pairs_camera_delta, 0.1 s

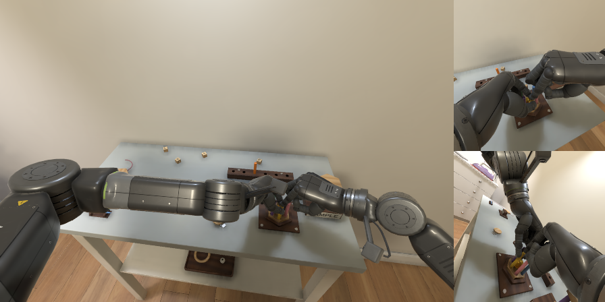R 147 132 518, -46 43 77, -70 -71 -2, 0, tips 21 44 80, 17 47 124, 6 44 74, -9 33 67, -22 38 60. L 139 144 532, 59 67 46, -21 67 -71, 0, tips 16 -36 124, 16 -55 126, 7 -44 66, -10 -41 59, -21 -40 54. Base. Head 8 31. Camera 526, -2 -77 -64

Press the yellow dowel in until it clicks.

R: position x=-3 y=-9 z=-4 thumb thumb_x=+0 thumb_y=+0 thumb_z=+0 index index_x=+0 index_y=-1 index_z=+0 middle middle_x=+0 middle_y=+0 middle_z=+1 ring ring_x=-1 ring_y=+0 ring_z=+0 little little_x=+0 little_y=+0 little_z=+0 | L: position x=+0 y=+0 z=+0 grip=+1 thumb thumb_x=+1 thumb_y=-6 thumb_z=-2 index index_x=+1 index_y=+7 index_z=-2 middle middle_x=+0 middle_y=+0 middle_z=+0 ring ring_x=+0 ring_y=+0 ring_z=+0 little little_x=+0 little_y=+1 little_z=+1 | base forward=+0 left=+0 turn_left=+0.0
